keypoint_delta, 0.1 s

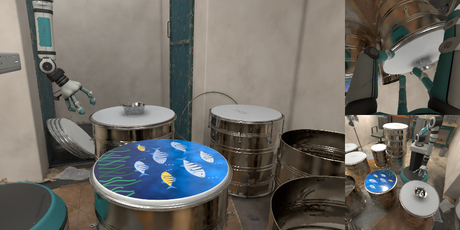R -427 251 1159, 57 79 24, 67 -61 41, 59, tips 0 -42 146, 112 -37 129, 20 28 146, -21 29 147, -112 -37 129. Camera 899, 0 25 97, 100 0 0

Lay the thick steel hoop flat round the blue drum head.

R508527497494498512486507510t500502500i500500500m500499500r501499500l500500500
